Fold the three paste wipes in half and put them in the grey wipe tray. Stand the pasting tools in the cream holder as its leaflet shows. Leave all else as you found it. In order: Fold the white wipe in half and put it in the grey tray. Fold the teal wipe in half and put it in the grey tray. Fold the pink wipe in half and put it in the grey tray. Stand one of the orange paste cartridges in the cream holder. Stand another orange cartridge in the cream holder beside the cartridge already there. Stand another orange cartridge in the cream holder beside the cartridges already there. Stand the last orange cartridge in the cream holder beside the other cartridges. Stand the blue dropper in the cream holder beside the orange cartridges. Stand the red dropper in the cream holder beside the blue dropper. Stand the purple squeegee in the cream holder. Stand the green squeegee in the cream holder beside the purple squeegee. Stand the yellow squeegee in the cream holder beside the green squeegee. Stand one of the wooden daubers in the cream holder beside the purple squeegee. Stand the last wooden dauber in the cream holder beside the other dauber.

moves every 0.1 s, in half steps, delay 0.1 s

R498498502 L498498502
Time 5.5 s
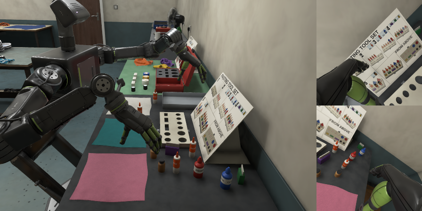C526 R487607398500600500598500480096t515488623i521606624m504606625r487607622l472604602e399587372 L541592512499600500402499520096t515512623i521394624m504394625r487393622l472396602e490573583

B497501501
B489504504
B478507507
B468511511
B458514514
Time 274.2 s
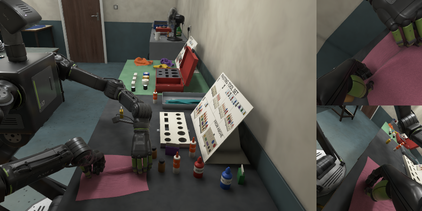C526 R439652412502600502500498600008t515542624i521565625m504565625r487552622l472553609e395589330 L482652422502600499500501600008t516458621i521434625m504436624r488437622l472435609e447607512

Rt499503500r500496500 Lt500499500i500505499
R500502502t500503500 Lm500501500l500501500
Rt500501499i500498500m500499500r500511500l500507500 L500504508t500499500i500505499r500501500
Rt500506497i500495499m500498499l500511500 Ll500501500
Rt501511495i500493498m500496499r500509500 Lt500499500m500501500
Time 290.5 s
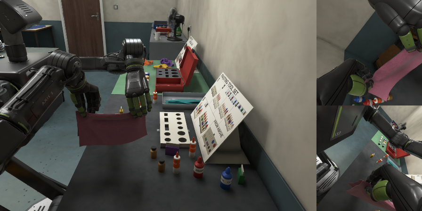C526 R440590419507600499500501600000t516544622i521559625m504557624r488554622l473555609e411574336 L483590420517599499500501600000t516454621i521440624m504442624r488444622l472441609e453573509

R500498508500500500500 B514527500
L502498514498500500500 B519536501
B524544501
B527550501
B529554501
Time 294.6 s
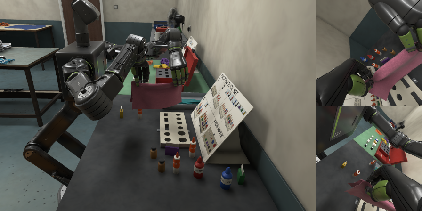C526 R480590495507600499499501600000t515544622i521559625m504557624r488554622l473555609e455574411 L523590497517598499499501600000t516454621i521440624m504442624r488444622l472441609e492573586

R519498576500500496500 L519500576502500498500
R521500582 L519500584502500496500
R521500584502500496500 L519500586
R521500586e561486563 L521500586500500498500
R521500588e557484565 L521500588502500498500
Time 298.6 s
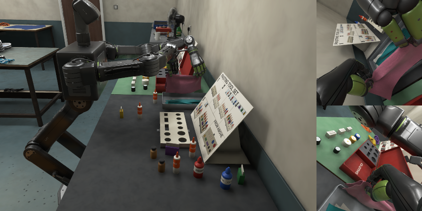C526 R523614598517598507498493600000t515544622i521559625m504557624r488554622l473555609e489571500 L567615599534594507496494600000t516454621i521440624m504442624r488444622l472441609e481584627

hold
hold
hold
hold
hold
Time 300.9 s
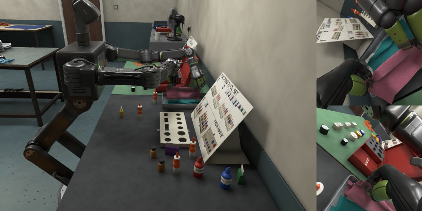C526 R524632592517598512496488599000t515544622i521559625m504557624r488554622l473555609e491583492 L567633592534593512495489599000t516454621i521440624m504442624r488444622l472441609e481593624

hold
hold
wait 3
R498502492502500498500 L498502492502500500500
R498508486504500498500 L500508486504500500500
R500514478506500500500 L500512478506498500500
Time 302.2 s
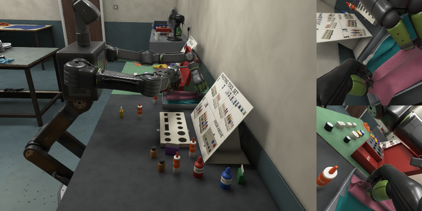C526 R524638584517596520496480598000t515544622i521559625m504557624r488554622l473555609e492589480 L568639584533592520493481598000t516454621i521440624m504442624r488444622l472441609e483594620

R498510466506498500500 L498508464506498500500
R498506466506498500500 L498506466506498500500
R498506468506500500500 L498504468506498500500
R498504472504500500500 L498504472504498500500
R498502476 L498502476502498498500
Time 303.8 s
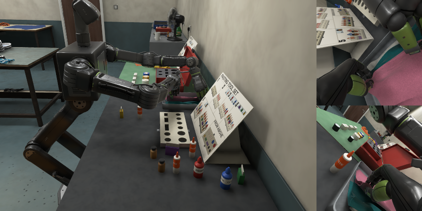C526 R525641573517595527495473596002t515541623i521558625m504558625r488556622l473558609e490595467 L568642573533590527490475596000t516455622i521440624m504442624r488443622l472441609e485595613

R498496492t500491501m500505500r500506500l500507500e498504494 L498498492t499515502i500494501m500493501r500492500l500492500
R498496494502498498500t500493500i500506500m500505500r500506500l500507500e498506496 L498496492502498500500t500511501i500494501m500494501r500493500l501494500
R498496494504498500500t500495500i500505500m500505500r500506500l500506500 L498494494502498500500t500507500i500495500m500496500l501496500
R498494494502500500500t500494500i500506500m500506500r500506500l500506500 L498494494t500506500i500495500m500495500r500495500l500495500
R498494494t500495500i500505500m500505500r500505500l500505500 L498494496t500505500i500495500m500495500r500495500l500495500
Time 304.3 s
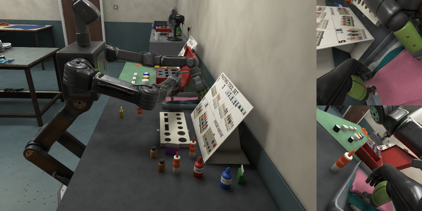C526 R525641572517594529494471596027t515526624i521568625m504568625r487569622l473570609e489596465 L568642571532590529489473596026t515474624i521432625m504433625r488432622l473430609e486594612

R498494496t500495500i500505500m500505500r500505500l500505500 L496492496t500506500i500495500m500495500r500495500l500495500
R496494496t500495500i500505500m500505500r500505500l500505500 L496492496t500505500i500495500m500495500r500495500l500495500
R496492496t500495500i500504500m500505500r500504500l500504500 L498492496t500505500i500496500m500496500r500496500l500495500
R498492496 L498492496m500497500r500497500l500497500
hold
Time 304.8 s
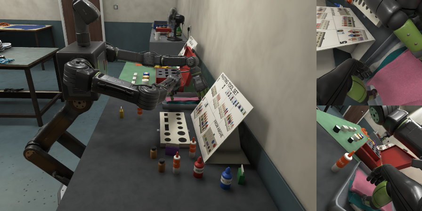C526 R525640571517594529494471596041t515519624i521574625m504575625r487575622l472577609e489595464 L568641571532590529489473596040t515481624i521426625m504426625r488425622l472423609e486594612

hold
hold
R498482498496500502500t500499500i500501500m500501500r500501500l500502500 L496482498498502500500t500501500i500498500m500499500r500499500l500499500
R496464498492500502500t500497500i500503500m500502500r500503500l500503500 L494464498494504500500t500503500i500497500m500497500r500497500l500497500
R494446498488502504500 L492446500490504502500
R490436496486504506500t500497500i500503500m500503500r500503500l500503500 L490436502488502504500t500503500i500497500m500497500r500497500l500497500
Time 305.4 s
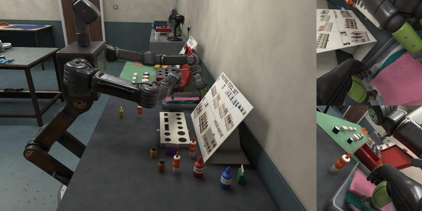C526 R525636570516595527494474596044t515517624i521576625m504577625r487577622l472579609e490592465 L568637570533591527490475596044t515483624i521424625m504424625r488423622l472421609e486593612

R488430494486506506500l500502500 L488432506486502504500
R486430492486508506500t500498500i500502500r500502500l500502500e506434508 L484434508484502504500t500502500i500498500m500498500r500498500l500498500
R482430492486510506500e502430506 L482438512484502506500e498492508
R480434490486512506500m501501500l500501500 L482440516486500506500e498476516
R480448490490510504500i500501500 L484456514490500506500
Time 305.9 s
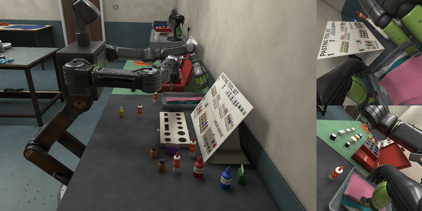C526 R522619569512598513502486599051t515514624i521579625m503580625r487580622l472582609e492575466 L565620572529595514493488599051t515486624i521420625m504420625r488420622l472418609e486588616

R486464492494508502500 L488468512492500504500
R492480494 L492484504
hold
R498498498500500500500
hold
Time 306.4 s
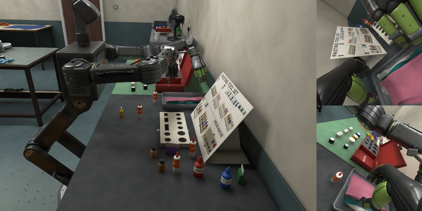C526 R519611567510599508508492599052t515514624i521580625m504580625r487580622l472583609e491567466 L562613574526596507494494600051t515486624i521420625m504420625r488419622l472418609e485585619

hold
Rt500497501i500504501m500502500r500499499
Rt500489502i501512502m500508501r500486495l501493500 L498498498
Rt500481500i502520500m501517501r502466477l504473493
Rt500479498i502519498m502521500r502463458l507458472
Rt500485497i502513497m502517498r499477456l505467457
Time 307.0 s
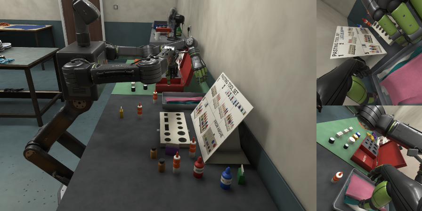C526 R519611567510599507508492599081t515499625i522597626m505593627r491554607l475563606e491567466 L563613574526596508494494600051t515486624i521420625m504420625r488419622l472418609e485585619

Rl502486463
Rm500504499r502500487l500498479
Rr501500495l501500492
Rr501501497l501500496
Rr500500498
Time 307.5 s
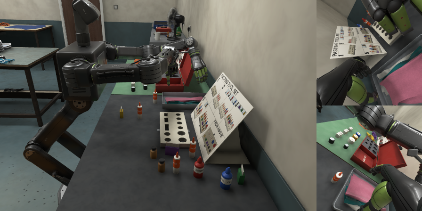C526 R519611567510599507508492599096t515488623i524606624m506606625r490540567l479538561e491567466 L563613574526596508494494600051t515486624i521420625m504420625r488419622l472418609e485585619

Lt500502501i500497501m500499500
Lt500508501i500490501m501494500r500508498l501503500
Lt500517501i501483501m501486501r501527485l503521496
Lt501521498i502483499m502479500r502539461l506541478
Lt501517498i502485498m502481500r502530454l505537461
Lr501510465l502520458
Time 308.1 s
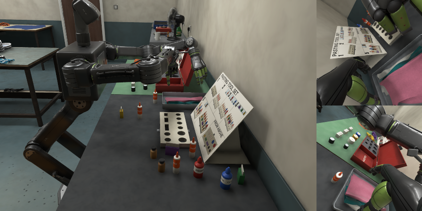C526 R519611567510599507508492599096t515488623i524606624m506606625r490540566l479539560e491567466 L563613574526596508494494600083t515502625i522403626m505406626r489449604l477442603e485585619

Lr501501483l501503473
Ll501500492
Lt500501500r500500498l501500498
Lr500500498l500500498
R494496492t500501501i500499501m500499501 L494496500t500499500i500501500m500501499l500499497
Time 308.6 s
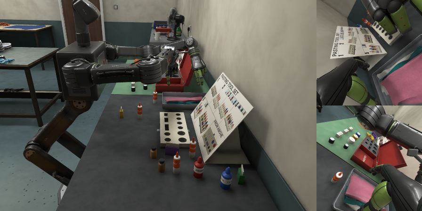C526 R519611567510599507508492599096t515488623i524606624m506606625r490540566l479539560e491567466 L563613574526596508494494600096t515513623i524395624m506394626r490460567l479462561e485585619

R484492478498500502500 L484494504498498502500l500500499
R472490462498502502500t500503501i500496501m500497500 L474492510496494504500t500496501i500503501m500501500l500500499
R461488450498502504500 L464490514496492504500t500497501i500501501m500502500
R455490442498502504500t500504501i500497500m500496500 L456488514496492506500t500496501i500504501
R453490440498502504500t500506501i500503499m500499500 L450490513494490506500t500493502i500505501m500504500r500500499
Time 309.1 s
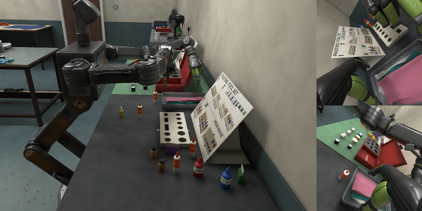C526 R512609557508599506510493599095t515491624i523598627m506603625r490540566l479539560e489566456 L555612577523597506489496599096t515509624i523398626m506397625r490460566l478461559e481587627

R453494444496504504500t500510502i500502499m500497500r500501498l500501498e479486448 L448492511494486506500t500495501i500503500m500505500r499500500
R453496448496504506500t500503500i500502499m500495500r500501500l500501500 L444494511494484508500t500497500i500498498m500505500r500500501
R453498450496504506500t500503500i500501499 L442496509494484508500m500505500r500500501
R454500452496504506500t500501499i501503498m500495500r500500501l500500501 L438498505492482508500m500504500
R454502456496506504500t500503500i501497498m500495500 L434498503492478508500t500494499i501503498m500505500
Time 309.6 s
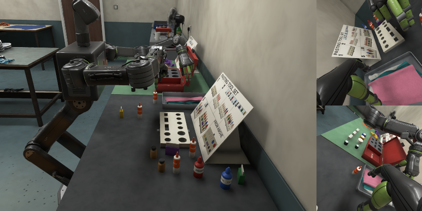C526 R501608544505600503514496599083t515498625i523595627m506598625r490541566l479540560e484563445 L542611580517598504476500597084t515503626i523405627m506403625r490460566l478461559e474590637

R452506458496508504500t500503500m500495500 L428500503494474510500t500499499i501501498m500505500
R452510460496508506500t500504500m500495500 L426502503494472510500t500497499i501491497m500505500e450500547
R456514464498508506500i500500499m500495500 L424504503494472508500t500496500m500505500
R460514468498508504500t500503500i500496500m500495500 L424504501494472508500t500495500i500492499m500505500
R462516472498506502500t500504500i500495500m500495500 L426504499494474510500t499494500m500505500
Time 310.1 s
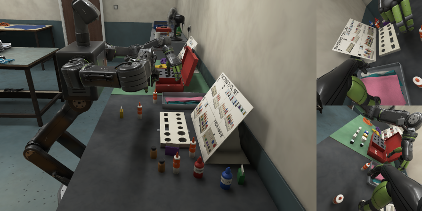C526 R489611534501600501521499598073t515503625i524592625m506590625r490541566l478539560e478563434 L522612581509600501453503588079t516498624i524397625m506411625r490460566l478461559e460592649

R466516474498506502500i500495500m500495500 L428508497496476510500t499495500m500505500
R470520478t500503500i500496500m500495500 L430516495498476508500t500495500m500504500
R474524482500504500500t500503500i500495500m500495500e488504484 L436522491498478506500t500496500m500505500
R478524486500504500500t500504500i500495500 L442528489500482506500t500496500m500503500
R484522488i500495500m500497500 L452526488500486506500t500496500m500503500
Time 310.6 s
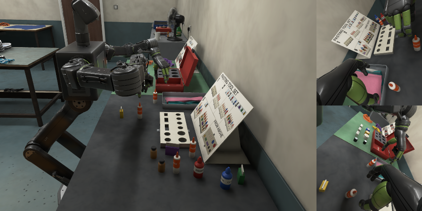C526 R480618528500600500526500597059t515509625i524583625m506581625r490541566l478539560e473565428 L502617579502600500433501574067t515490624i524396625m506419625r490460566l478461559e447591658

R488518492500502500500t500504500 L462522488500488504500t500496500
R492512496t500504500 L474516490500492502500t500498500i500505501r500500499
R494504498t500501500m500499500 L486506496t500499500i500506501
Rt500505499i500496499m500497499r500500499l501500499 Lt500499500i500514500
Rt500502500i500499500m500499500r500499500l501500500 Li500512500
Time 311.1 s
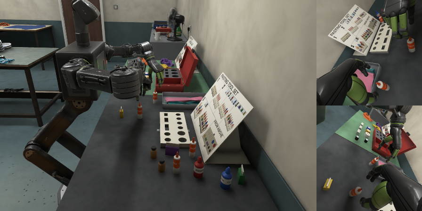C526 R479621527500600500527500596051t515513624i524579625m506579625r490540566l479539559e473566427 L497621578500600500429500570059t515487624i524404626m506420625r490460566l478461559e445592659

Rt500501500i500501500m500501500 Li500511500
Lt500501500i500501500
Ri500501500 Lt500495500i500501500m500503500
Rr500501500 Lt500499500i500502500m501500500
Li500505500m500499500
R498502500i500499500m500499500 L498502498m500499500
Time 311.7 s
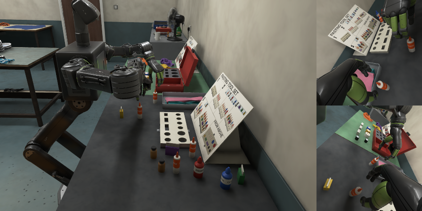C526 R479621527500600500527500596050t515515624i524579625m506580625r490540566l479539560e473566427 L497621578500600500429500570051t515484624i524414626m507422625r490460566l478461559e445592659

R498514500 L502514496i500505500
R498528502t500501500 L504528494t500498500i500505500m500502500
R498540502t500506500i500497500m500498500r500500499l500500499 L502542496t500498500i500505500
R498548502t500501500i499500500m500499500r500499500l500499500 L502550498t500497500i500501500m500502500
R498552500t500505500i500497500m500497500r500500499 L500554498t500499500i500501500
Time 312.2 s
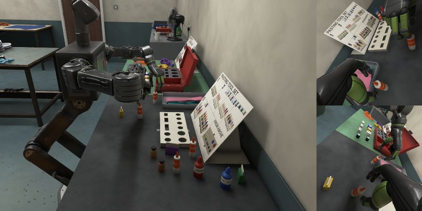C526 R479628528500600500526500596046t515517625i524577625m506578625r490540566l479539559e474570428 L498628577499600500429499570046t515483624i524422626m506422625r490460566l478461559e444594658

R498550498t500499500i500499500m501500500r500500501 L498552498t500498500i500502500m500501500
R498540498t500505500i500497500m500498500r500501500 L498540498t500499500i500502500m500501500
R498526498t500501500i500499500m500499500 L498526500t500497500i500502500m500502500
Rt500507499i500497500m500496500r500500499l500501499 Lt500499500i500502500m500501500
R498502500t500499500i500499500m500499500r500499500l500501500 Lt500496500i500503500m500502500
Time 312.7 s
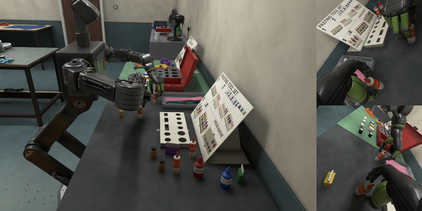C526 R479639528500600500526500596040t515521625i524575625m506576625r490541566l479539560e475578428 L498639577499600500429500570042t515481624i524424626m506424625r490460566l478461559e442598658

Lt500501500i500502500m500501500
Rr500500501 L498498498t500501500
hold
Rt500501500i500498500m500498500 L498498498t500498500i500502500m500502500
Rt500504500r500500499 Lt500496500m500501500
Rt500502500i500499500m500499500r499500500 L498496496t500499500
Rt500503500i500499500m500499500 Lt500498500i500502500m500501500
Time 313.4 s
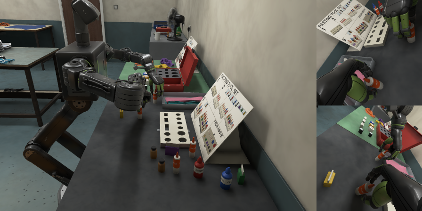C526 R479639528500600500526500596036t515522625i524572625m506573625r490540566l479540560e475578428 L498639577500600500429500570036t515478624i524428626m506427625r490460566l478461559e442598658

Rt500501500 L498498498t500499500
Rt500504499i500498500m500498500 Lt500497500i500502500
Rt500501500i500499500m500499500r501500500 Lt500499500m500501500
Rt500503500i500499500m500499500 Lt500496500i500502500m500502500
Rt500499500i500499500m500499500 Lt500499500m500501500
Rt500502500 Lt500498500i500502500
Rt499500500 Lt500493498i500504499m500503499r500500499l501499499
Rt500502500i500499500m500499500 Lt499500500i500501500m500501500r500500501l501500500
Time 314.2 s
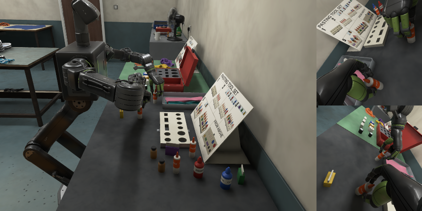C526 R479639528500600500526500596030t515526624i523570625m506571625r491540566l479540560e475578428 L498639577500600500429500570027t515473624i524433625m506430625r490460565l479461559e442599658

Rt500508498i500496499m500496499r500500498l500500498 Lt500495499i500503500m500502500r500499500
Rt500501500i500499500m500499500r500500499l500499500 Lt500502501i500499501m500500501
Rt500502500i500499500m500499500 Lt500498500i500501500m500501500
Rt500505499i500498500m500498500r499501499l500500499 Lt500493499i499504499m500504499r500500498l500499499
Rt501512497i499494499m500495499r500500497l501500497 Lt501487497i499508498m500507498r500500497l500500497
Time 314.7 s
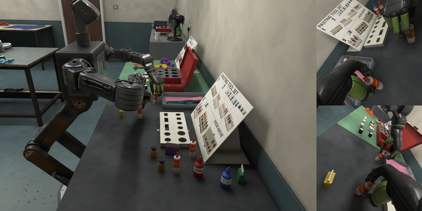C526 R479639528500600500526500596025t515529624i524568625m506569625r491540565l478539559e475578428 L498639577500600500429500570024t515472624i524434626m506431625r490459565l479461559e442599658

Rt501512497i499494499m500494499r500500497l501501497
Ri499492498m500495498r500500497l501501497 Lr500500497l501500497
Rr500500497 Li499507498r500500497
Rt501507498i500493498m500497499l500500498 Lt501493498m500502500l501499498
Rt501506499i500495499m500498500r500500497l500500498 Lr500500497l500500498
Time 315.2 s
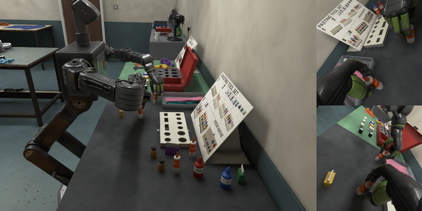C526 R479639528500600500526500596019t515532623i524566625m506565624r490540560l479540555e475578428 L498639577500600500429500570018t515469624i524435625m506435624r490459561l479460555e442599658

Ri499495499l500500498 Li499506499l500500498
Rt501507498r500501497l500501498 Lr500499497l500500498
Rt501508498i499494499m500497499l500501498
hold
Rr499501499l500501499 Lt502492498i499506498r499499499l500499499
